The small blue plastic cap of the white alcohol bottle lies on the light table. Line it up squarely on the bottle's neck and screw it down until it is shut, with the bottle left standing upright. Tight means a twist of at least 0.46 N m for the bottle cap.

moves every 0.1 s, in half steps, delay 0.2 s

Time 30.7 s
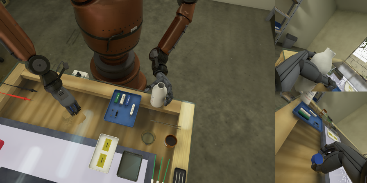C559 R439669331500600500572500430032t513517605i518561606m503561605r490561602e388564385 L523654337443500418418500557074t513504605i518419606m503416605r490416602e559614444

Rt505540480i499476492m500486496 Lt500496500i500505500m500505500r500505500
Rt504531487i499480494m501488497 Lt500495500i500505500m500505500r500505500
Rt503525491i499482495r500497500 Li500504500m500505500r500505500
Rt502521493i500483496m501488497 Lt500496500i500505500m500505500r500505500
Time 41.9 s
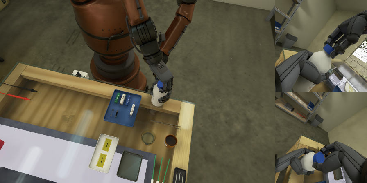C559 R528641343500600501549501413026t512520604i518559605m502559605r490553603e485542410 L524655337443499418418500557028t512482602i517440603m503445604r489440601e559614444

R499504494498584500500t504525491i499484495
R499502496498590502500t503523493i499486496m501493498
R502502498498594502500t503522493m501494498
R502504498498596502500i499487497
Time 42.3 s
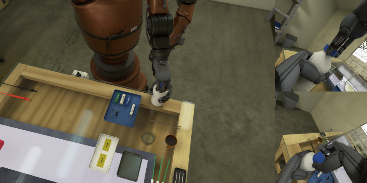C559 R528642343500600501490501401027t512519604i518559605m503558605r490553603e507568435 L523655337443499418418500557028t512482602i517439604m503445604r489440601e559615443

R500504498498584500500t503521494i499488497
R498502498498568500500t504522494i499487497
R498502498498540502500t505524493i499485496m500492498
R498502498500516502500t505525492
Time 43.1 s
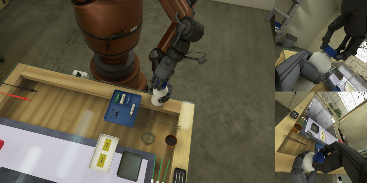C559 R528642343500600500430500428027t513519604i517560606m502559605r490553603e507584428 L523655337443499418418500557028t512482602i517440604m503445604r489440601e559615444

R500500498500494500500t500499500i499501500m500501500r500501500
R500498498500494500500t500497500i499503500m500503500r500503500
R500498498500492500500t500496500i499505500m500505500r500506500
R502498498500482500500t500490500i500511500m500511500r500516500
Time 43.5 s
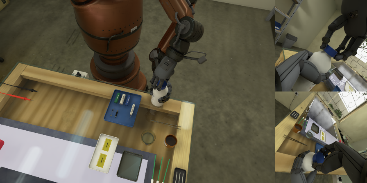C559 R528642343500600500432500427030t513517604i518561606m502560605r490554603e507583428 L523655337443499418418500557028t512482602i517440604m503445604r489440601e559615444

R500498500500468500500i500507500m500508500
R502498502500442500500t500495500m501505500
R502498500500416500500r500503499e502436538
R500500500500408500500t500501500
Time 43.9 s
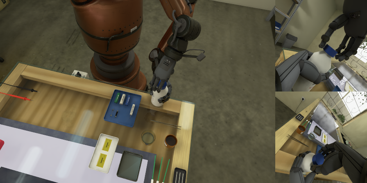C559 R528641342500600500453500412049t513508605i517569606m503569605r489569603e509579434 L523655337443499418418500557028t512482602i517440604m503445604r489440601e559615444

R498502498500410500500
R498504498500414502500
R498504500500420502500
R500502502500422500500
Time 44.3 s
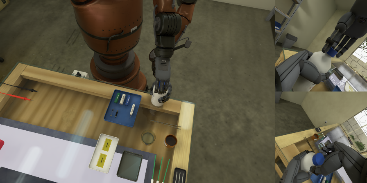C559 R528642343500600501509501400048t513509604i517569606m503569605r489570602e501555428 L523655337443499418418500557028t512482602i517440604m503445604r489440601e559615444

R502496500500422500500
R503492497500420498500 Lm502516492
R504496499502422498500
R502496498502428498500
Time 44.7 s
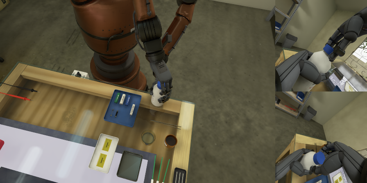C559 R528642343499600500567501426048t513509604i517569606m503569605r489570602e474541400 L523655337443500418418500557028t512482602i517440604m503445604r489440601e559614444

R500500498500446500500 Lt500464488i500521495m499514493
R500502498500474500500
R500502502502492500500
hold
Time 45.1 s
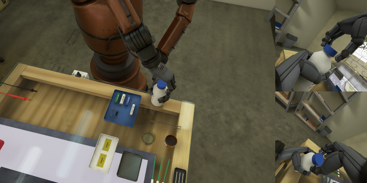C559 R528641343500600499590500456048t513509604i517569606m503569605r489570602e460544388 L523655337443500418418500557028t512483603i517440604m505445604r489440601e559614444

hold
hold
R500502500
hold
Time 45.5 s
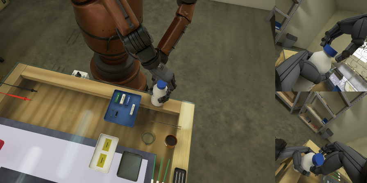C559 R528641343500600500590500457048t513509604i517569606m503569605r489570602e459545387 L523655337443500418418500557028t512483603i517440604m504445604r489440601e559614444

R500502500 Lt501463487r500508497
hold
hold
Rt500506500i500494500m500494500
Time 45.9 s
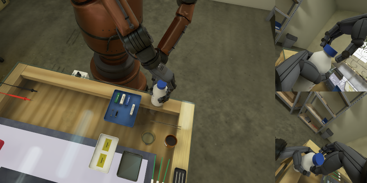C559 R528641343500600500590500457048t513509604i517569606m503569605r489570602e459545387 L523655337443499418418500557028t512483603i517440604m504445604r489440601e559615444

Rt502519500i501489501m500489501
Rt503530497i501482497m500483495
Rt505534491i501482496m500483494
R502500500t505539484i500482495m500483493
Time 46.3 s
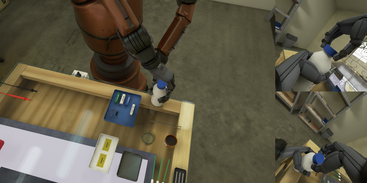C559 R528641343500600500590500457028t514520606i519560606m503560605r489570602e459545387 L523655337443499418418500557028t512483603i517440604m504445604r489440601e559615444

Rt504539483i499482495m501483493
hold
hold
hold
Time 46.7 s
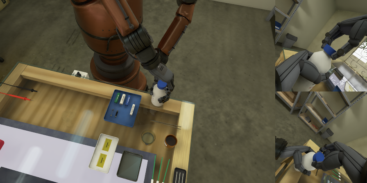C559 R528641343499600500590501457026t515521606i520560606m503559605r489570602e459545387 L524655337443499418418500557028t512483603i517440604m504445604r489440601e559615444

R502502500500522500500
R502504500500546500500
R502506502500566500500
R502508500500578500500
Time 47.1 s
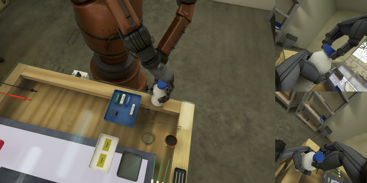C559 R528641343499600501582501443026t515521606i521560606m503559605r489570602e464542391 L524655337443499418418500557028t512483603i517440604m504445604r489440601e559615444

R500510500498582502500
R500508498498582502500
R499506496498582500500e637596651
R499504494498586500500 Lt502463487m500514492
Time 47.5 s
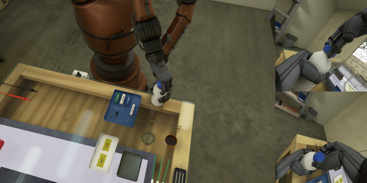C559 R528642343500600502532502405026t511521605i521559606m503560605r489570602e491545416 L524655337443499418418500557028t512483603i517440604m504445604r489440601e559615444

R498504492498592500500
R501504496497592503500
R499504496497588503500
R495504497498578502500
